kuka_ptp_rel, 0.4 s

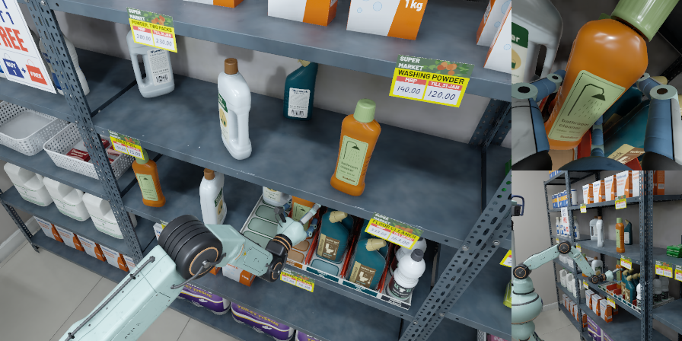R joints 24 55 91 -17 -62 101, 737 -266 163, 99 -16 0, -16 -99 -1, 90, tips 0 -55 146, 43 30 147, -45 28 147. Torso joints 313. Base. Camera -38 -436 1071, 66 30 -69, 41 -91 0

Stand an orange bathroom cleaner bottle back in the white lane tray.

PTP_REL {A1 -0.66, A2 2.16, A3 -3.58, A4 0.52, A5 1.48, A6 0.03}
GRIP(75.7)
